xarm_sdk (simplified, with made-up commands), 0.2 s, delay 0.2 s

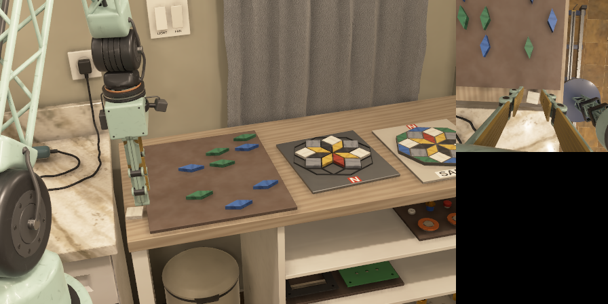R 418 382 66, 2 0 -100, -48 -88 -1, 49. Camera -43 -733 792, 47 74 -48, 83 -56 -6
arm.set_servo_cartesian([417.8, 381.6, 65.9, -179.5, -1.2, -28.4])
arm.set_gripper_position(236)

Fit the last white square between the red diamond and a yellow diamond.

arm.set_servo_cartesian([394.0, 386.5, 46.7, -179.8, 0.0, -31.9])
